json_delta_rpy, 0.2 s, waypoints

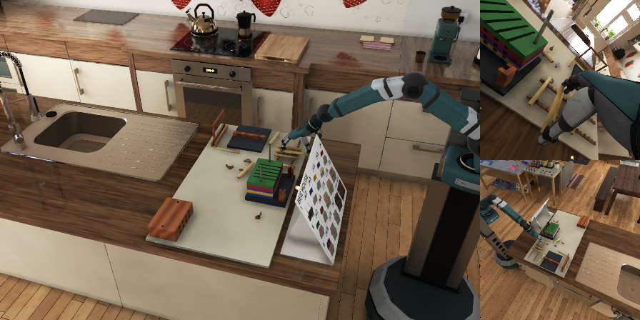R 144 -704 89, -1 2 -100, 11 -99 -2, 96, tips 15 -15 122, 21 111 121, 4 102 126. Base. Camera 1685 -193 1227, -72 -37 -59, -45 90 -2

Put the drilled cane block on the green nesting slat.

{"arm": {"position": {"x": 3.4, "y": -35.6, "z": -27.2}, "rotation": {"roll": -0.7, "pitch": 0.1, "yaw": -0.1}, "grip": 0.96, "thumb": {"thumb_x": -0.2, "thumb_y": 6.3, "thumb_z": 1.6}, "index": {"index_x": -0.3, "index_y": -9.4, "index_z": 3.0}, "middle": {"middle_x": 0.0, "middle_y": -0.2, "middle_z": 0.0}}}
